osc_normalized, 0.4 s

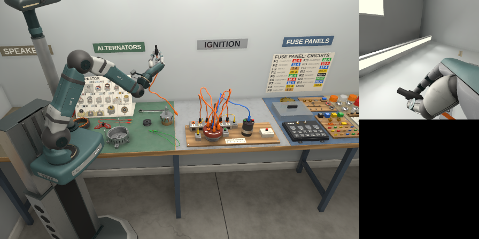R 264 599 1418, -33 74 58, 94 29 16, 4, tips 16 32 124, 16 59 125, 7 45 63. Base. Camera 879 -550 1895, -32 75 -58, 93 38 -2

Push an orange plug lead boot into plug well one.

[0.124, -0.009, 0.007, 0.022, 0.003, -0.039, 1.00, -0.012, -0.069, 0.031, -0.019, 0.063, 0.038, 0.000, 0.006, -0.006, 0.000, 0.000, 0.000]
